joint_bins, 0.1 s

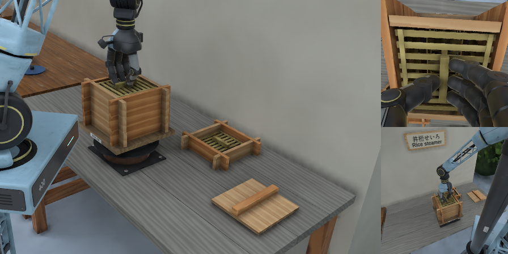R joints -38 20 38 117 -17 49 -50, 253 511 294, 0 -1 -100, -71 70 -1, 9, tips 0 -18 175, 30 14 177, 0 14 178, -30 14 178. Torso joints 473. Base. Camera 535 -851 847, -3 89 -46, 100 7 6

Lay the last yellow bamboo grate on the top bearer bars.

128 129 127 129 127 126 129 0 128 128 128 128 128 128 128 128 128 128 128 128 128 128 128 128
